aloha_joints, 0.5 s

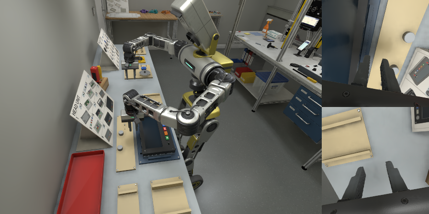R joints 79 68 -75 118 -91 97 -30, 380 -290 1032, 0 0 -100, 98 -19 0, 40. L joints 82 31 -89 92 83 -87 -41, 471 119 963, 0 0 -100, 98 -20 0, 21. Torso joints 473. Base. Camera 596 741 1645, -31 -70 -64, -93 37 5
[1.432, 0.546, -1.557, 1.600, 1.448, -1.515, -0.715, 0.19, 1.382, 1.191, -1.302, 2.053, -1.589, 1.689, -0.524, 0.36, 0.473, 0.000, 0.000, 0.000]

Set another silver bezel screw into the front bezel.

[1.406, 0.171, -1.583, 1.255, 1.424, -1.478, -0.680, 0.19, 1.382, 1.191, -1.301, 2.053, -1.587, 1.690, -0.524, 0.36, 0.473, 0.000, 0.000, 0.000]
